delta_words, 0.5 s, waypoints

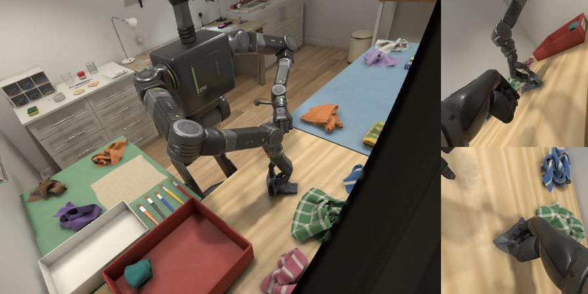R 83 767 690, -44 90 4, 89 44 -9, 6, tips 16 39 123, 21 59 124, 4 59 124, -12 56 122, -28 58 109. L 136 716 856, -5 83 -56, 7 56 83, 0, tips 21 -44 80, 17 -48 125, 6 -44 74, -10 -40 66, -22 -38 60. Base. Camera 1619, -11 64 76, 99 17 0

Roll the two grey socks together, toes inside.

R right 14 down 2 near 2 tipaway 1 cw 3 tipleft 9 close 6t501509496i499495498m500498499r500500500l500500500 L right 1t500500500i499499500m500500500r500500500l500500500 B500500500
